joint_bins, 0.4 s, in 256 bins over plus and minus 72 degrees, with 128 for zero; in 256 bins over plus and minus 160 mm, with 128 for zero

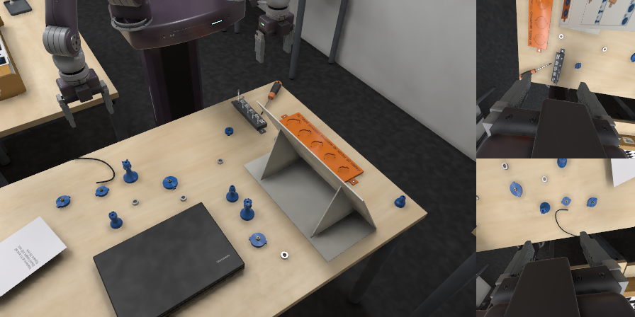R joints 43 14 34 99 0 33 -43, 324 -431 273, 0 0 -100, 0 -100 0, 94. L joints -9 28 -8 128 0 32 9, 391 135 316, 0 0 -100, 0 -100 0, 94. Torso joints 788. Base. Camera 1180 -495 942, -56 36 -75, 53 85 0

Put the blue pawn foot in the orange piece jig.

128 128 128 128 128 128 128 255 126 130 130 128 128 124 127 136 128 128 128 128
